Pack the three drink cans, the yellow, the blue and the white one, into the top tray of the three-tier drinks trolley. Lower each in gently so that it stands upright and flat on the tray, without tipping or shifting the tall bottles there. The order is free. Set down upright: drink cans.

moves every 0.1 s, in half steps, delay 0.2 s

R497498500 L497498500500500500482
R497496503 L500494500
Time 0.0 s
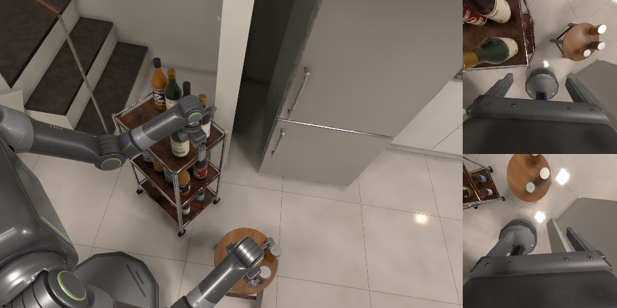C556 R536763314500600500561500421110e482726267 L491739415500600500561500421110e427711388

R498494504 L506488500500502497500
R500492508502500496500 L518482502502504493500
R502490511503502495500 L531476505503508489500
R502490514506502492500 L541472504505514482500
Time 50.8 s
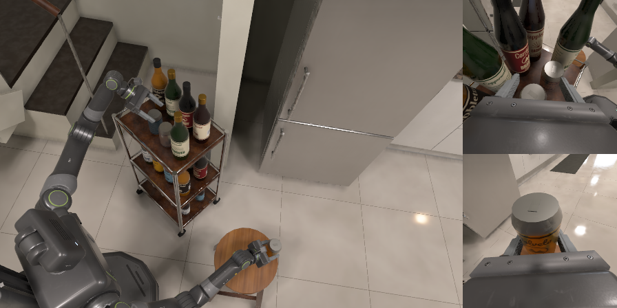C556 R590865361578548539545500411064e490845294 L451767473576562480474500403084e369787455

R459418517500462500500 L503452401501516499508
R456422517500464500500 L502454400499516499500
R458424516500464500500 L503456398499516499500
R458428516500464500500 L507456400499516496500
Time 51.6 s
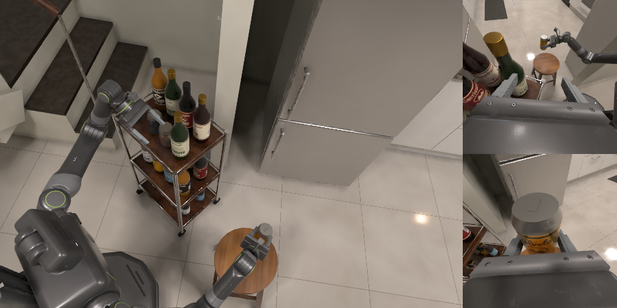C556 R571832369545549574586500448064e499840283 L456746431572558461452501412092e384780454

R454430509501464501500 L565460426496516493500
R453432507501464501500 L572466433495514494500
R453430507500464500500 L576472435495514494500
R452430506500464500500 L580482437496512496500
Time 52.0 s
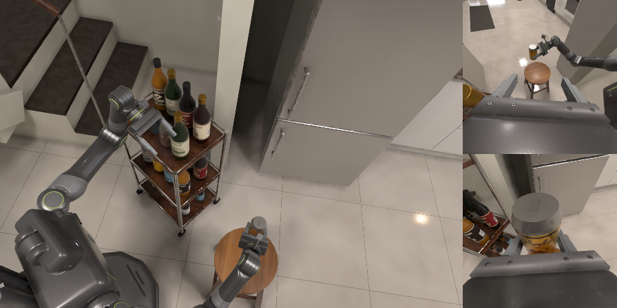C556 R561818371522550584597500474064e506833281 L470737414569554451442500419092e406777448

R452432506503464500500 L583490440499512496500
R452434506503464500500 L583500442501512499500
R453434504501464501500 L583510445501512501500
R454436503501464501500 L581520449501514501500
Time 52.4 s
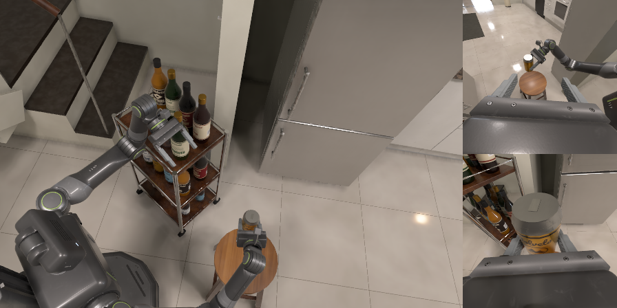C556 R551805372499549587600499502064e513824282 L488734400565551443434500425092e426775435

R454440503501466501500 L582528454504514502500
R459444505503468500500 L580538461507516505500
R461448505503470500500 L576546468509520508500
R464454508501474501500 L565550480511522506500
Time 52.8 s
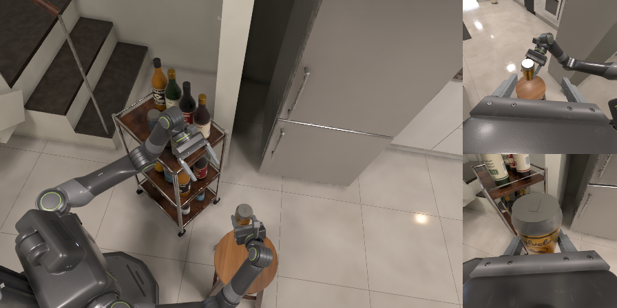C556 R541792373475548584596500529064e518815286 L508740389556554437426500433092e440774420

R467456511501478501500 L553550490511522506500
R472460514503484500500 L544540498510518505500
R479466513501490499500 L534528502508512503500
R485476510500496500500 L522516504504506502500
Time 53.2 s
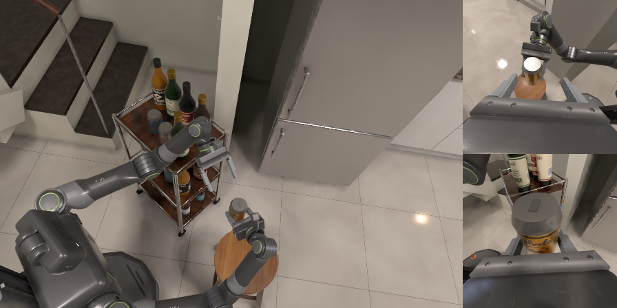C556 R534782375459547578588500547064e520808293 L522751384541562433415500447092e447768409

R490484506 L512506505
L504500504
R496496501
hold
